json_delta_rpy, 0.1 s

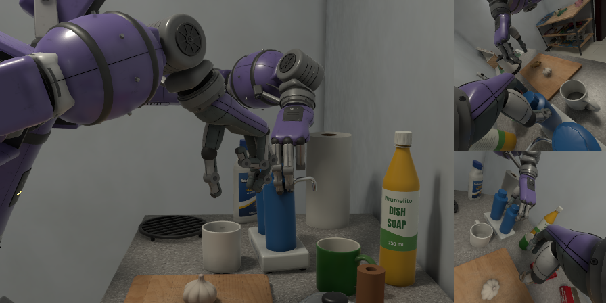R 424 -263 192, 0 0 -100, 88 47 0, 50, tips 15 14 124, 24 79 125, 6 79 125, -10 40 66. L 524 -91 153, 1 -4 -100, 30 95 -4, 37, tips 44 -22 121, 20 -78 125, 3 -69 123, -10 -43 56. Base. Camera 365 -1027 371, 6 98 -17, 100 -6 -1

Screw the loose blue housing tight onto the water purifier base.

{"left": {"position": {"x": 2.1, "y": -2.0, "z": 6.1}, "rotation": {"roll": -0.8, "pitch": -0.2, "yaw": 1.6}, "grip": 0.23}}
